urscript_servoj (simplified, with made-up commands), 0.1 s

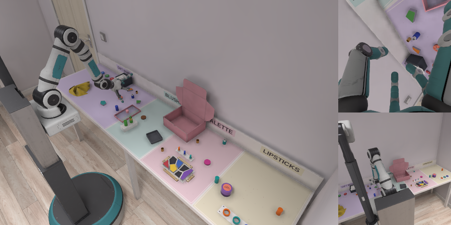R joints -10 33 133 0 -41 -87, 622 99 200, 81 14 -57, -15 99 4, 54, tips 0 -35 147, 111 -37 130, 20 28 146, -20 29 146, -113 -37 129. Torso joints 806. Base. Camera -173 -1248 1213, 52 56 -65, 72 -70 -2
servoj([-0.1694, 0.5791, 2.3153, -0.0068, -0.7179, -1.5242])
rq_move(168)
set_thumb([0.000, -0.035, 0.147])
set_index([0.111, -0.037, 0.130])
set_middle([0.020, 0.028, 0.146])
set_ring([-0.020, 0.029, 0.146])
set_little([-0.113, -0.037, 0.129])
set_torso([0.806])
set_base([0.000, 0.000, 0.0000])

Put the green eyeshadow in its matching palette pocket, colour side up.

servoj([-0.1688, 0.5792, 2.3151, -0.0082, -0.7179, -1.5234])
set_index([0.111, -0.037, 0.129])
set_ring([-0.021, 0.029, 0.146])
set_base([-0.001, 0.016, 0.0001])
